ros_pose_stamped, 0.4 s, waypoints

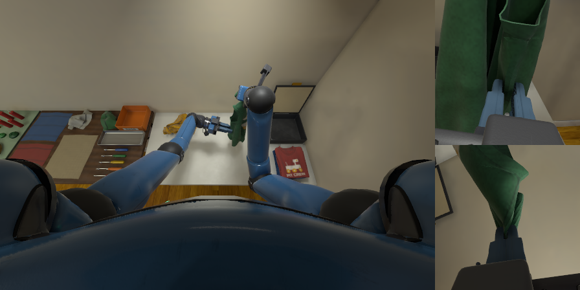R 568 -120 520, 78 0 -62, 13 98 17, 3. L 551 -73 267, -20 -97 -14, -98 21 1, 14. Base. Head 0 63. Camera 94 0 966, 45 0 -89, 0 -100 0
right_pose: {position: {x: 0.5683, y: -0.1196, z: 0.5197}, orientation: {x: 0.096, y: 0.896, z: 0.047, w: 0.432}}
right_gripper: {position: 0.0031}
left_pose: {position: {x: 0.5511, y: -0.0727, z: 0.2671}, orientation: {x: 0.477, y: -0.585, z: 0.412, w: 0.511}}
left_gripper: {position: 0.0143}
base: {forward: 0.0000, left: 0.0000, turn_left: 0.000}
head: {pan: 0.003, tilt: 1.098}

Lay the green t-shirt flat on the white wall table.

right_pose: {position: {x: 0.5682, y: -0.1196, z: 0.5200}, orientation: {x: 0.096, y: 0.896, z: 0.047, w: 0.431}}
right_gripper: {position: 0.0059}
left_pose: {position: {x: 0.5513, y: -0.0726, z: 0.2666}, orientation: {x: 0.476, y: -0.584, z: 0.413, w: 0.511}}
left_gripper: {position: 0.0092}
base: {forward: 0.0000, left: 0.0001, turn_left: 0.000}
